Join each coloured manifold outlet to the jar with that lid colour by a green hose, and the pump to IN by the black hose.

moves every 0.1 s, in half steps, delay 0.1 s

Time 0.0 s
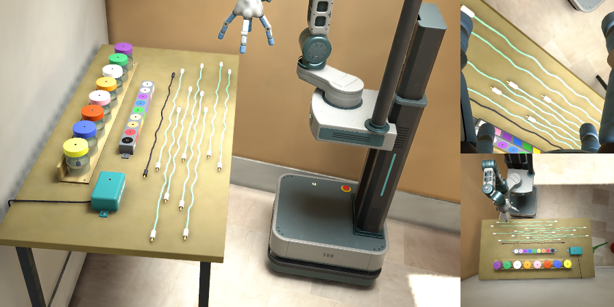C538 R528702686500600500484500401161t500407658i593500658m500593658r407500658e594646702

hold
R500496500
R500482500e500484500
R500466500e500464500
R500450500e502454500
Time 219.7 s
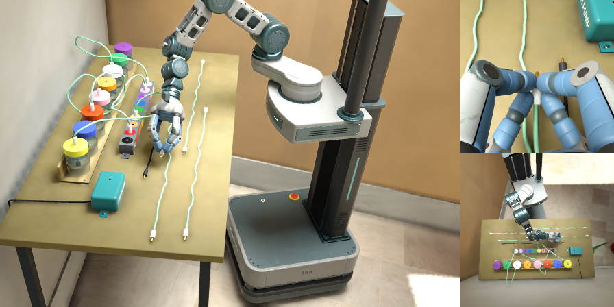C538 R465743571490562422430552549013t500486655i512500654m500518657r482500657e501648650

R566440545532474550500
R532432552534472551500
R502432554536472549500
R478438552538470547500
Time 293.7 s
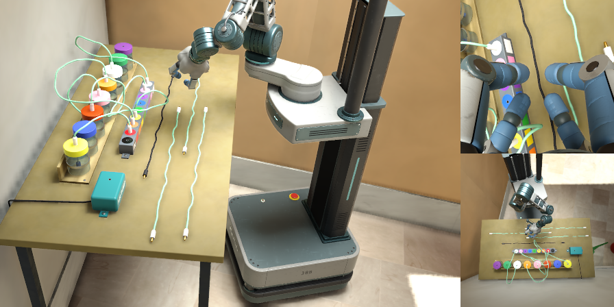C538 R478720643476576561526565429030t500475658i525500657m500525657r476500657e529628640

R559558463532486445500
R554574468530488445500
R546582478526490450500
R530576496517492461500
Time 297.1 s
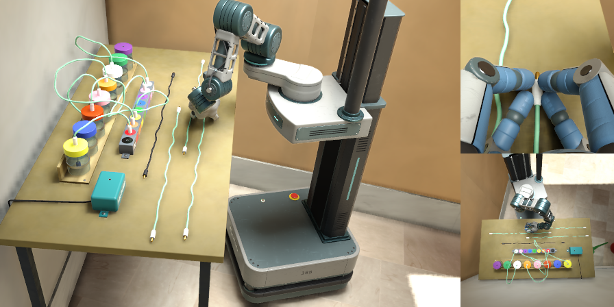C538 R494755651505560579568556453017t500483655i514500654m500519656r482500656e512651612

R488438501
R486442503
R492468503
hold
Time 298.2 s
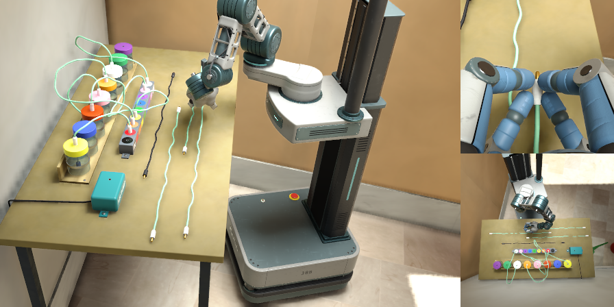C538 R492744651505560580568556453017t500483655i514500654m500519656r482500656e515644616

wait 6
R488492499
R472482500
R456474503500500502500
R448474506499500508500
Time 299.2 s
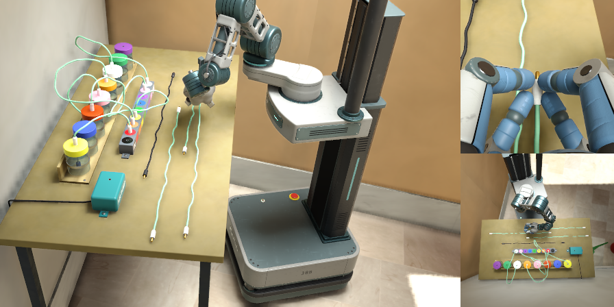C538 R489741651505561579568556453017t500483655i514500654m500519656r482500656e514643617

R448476506492504523500
R454480506485508535500e514480545
R462482507481510542500e524474552
R468486507479512542500e528476556
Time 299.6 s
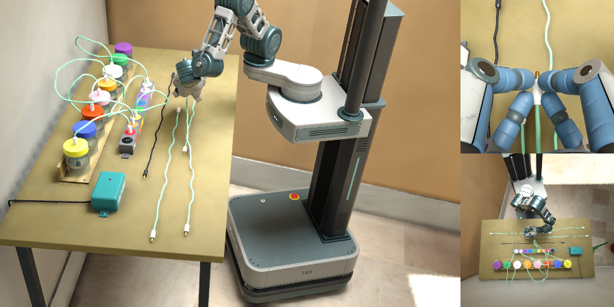C538 R478737652497566575555564446017t500483655i514500654m500519656r482500656e513640622

R470488504479512542500
R472490504477514540500
R472490504477514540500
R472492504475514538500
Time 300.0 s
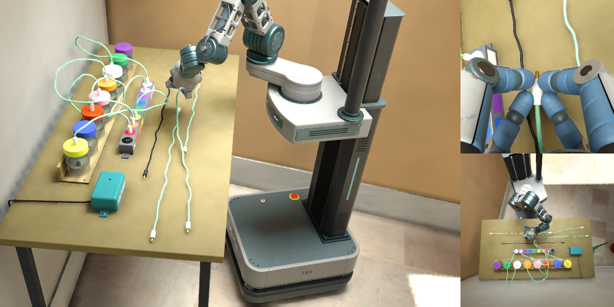C538 R472735653483574565529567432017t500483655i514500654m500519656r482500656e518636633

R474492506473516536500
R474492506473518536500
R474492506473518534500
R474494504470518532500
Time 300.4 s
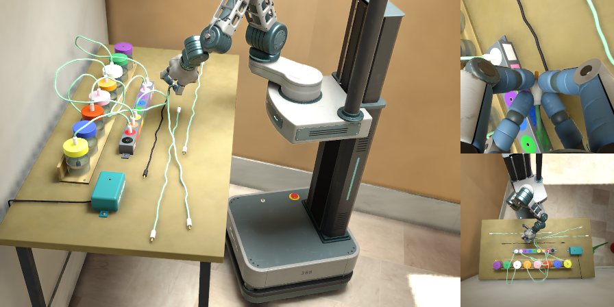C538 R466733654469578554503557418017t500483655i514500654m500519656r482500656e524632642

R474494506468518533500
R474494506468518531500
R472494506468518529500
R472494506466520527500
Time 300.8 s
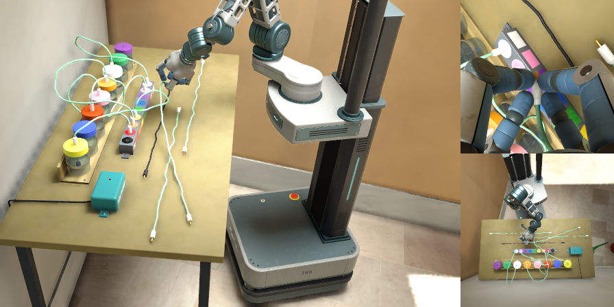C538 R460732655457581541481536409017t500483655i514500654m500519656r482500656e528630650

R472496506466520527500
R472496506464520525500
R470496504464520523500
R468496507464522523500
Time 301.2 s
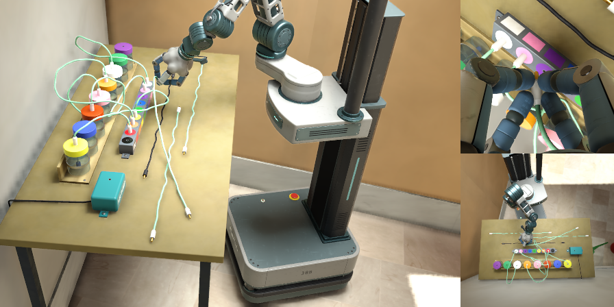C538 R454731656447580528463508408017t500483655i514500654m500519656r482500656e531628657

R466498507462522521500
R466500507461522519500
R462504507459520517500
R462512505459520513500t500501500i499500500m500494498r506500498
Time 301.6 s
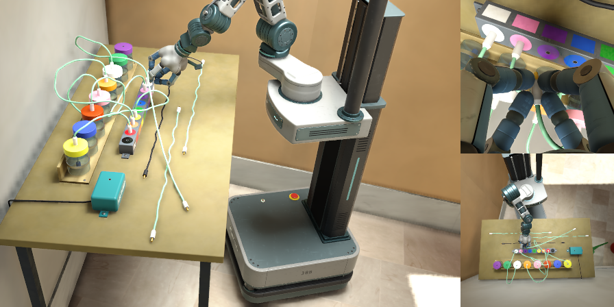C538 R447731657439578516449478417017t500483655i514500654m500519656r482500656e532629662

R468528505463520511500
R478542504469516508500e473524510
R490546501482508505500t500501500i499500500m500493497r507500497
R498538502
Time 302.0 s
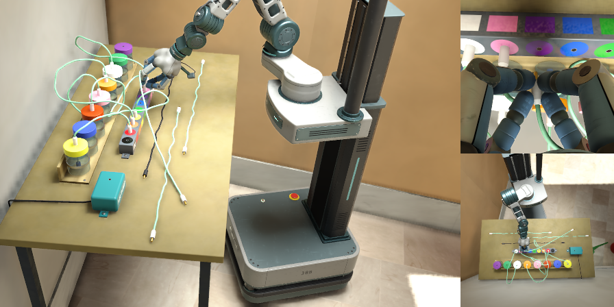C538 R440737657435576506442455433016t500484655i513500654m500519656r482500656e527632665

R502522498
R502508498500500500500t500501500i499500500r507500497
R502500500
R500500500
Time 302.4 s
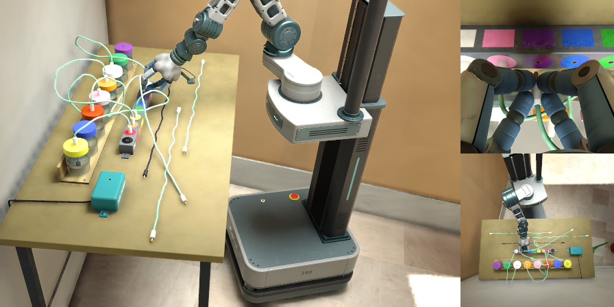C538 R440741657434575505442454433015t500485655i512500654m500519656r482500656e524634665

Rm500492497r508500497
hold
R500502500498500498500i499500500
R500510500494500494500t500501500
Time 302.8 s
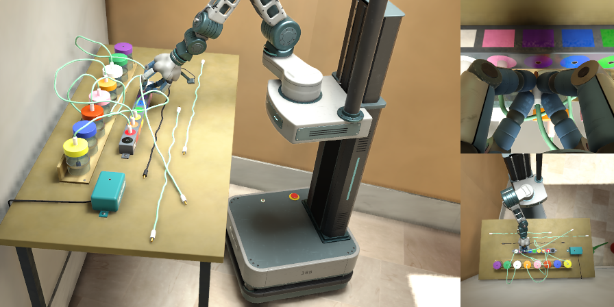C538 R440741657434575505442454433014t500485655i512500654m500519657r482500656e524634665

R498514500490498495500
R498514500
R500510500
R502510498500500498500m500491497r508500497
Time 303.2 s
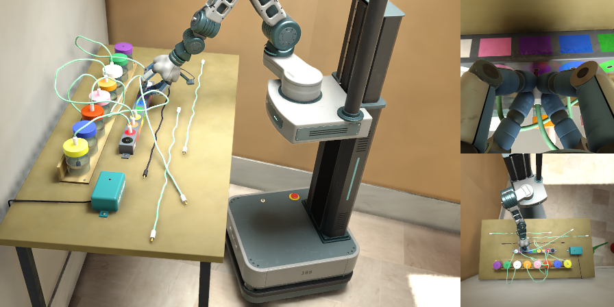C538 R440744657436577501441452435014t500486655i512500654m500519657r482500656e523635666

R500510500
Rt500501500i499500499m500491496
hold
hold
